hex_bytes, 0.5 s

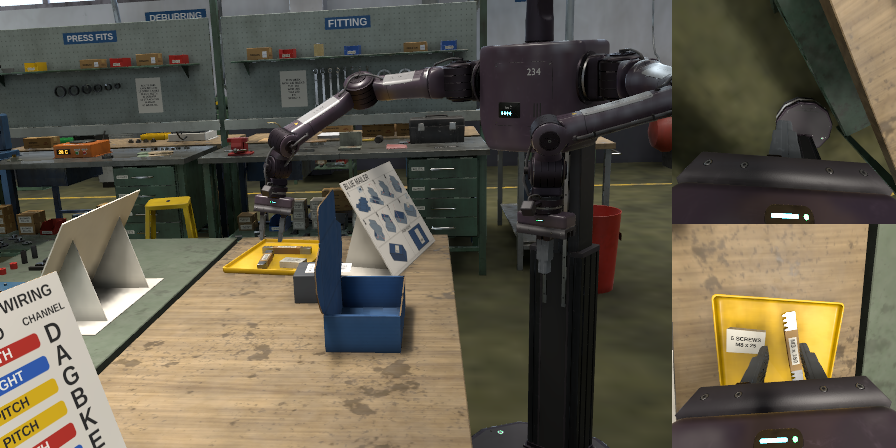R -215 480 1944, -16 98 -7, -98 -15 13, 44. L 424 437 1385, 0 100 0, -70 0 71, 0. Base. Camera 575, -1 23 97, 100 5 0

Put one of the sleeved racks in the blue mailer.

67B8D78DF76B80A72C9A88008047FF800800800FF8800800800
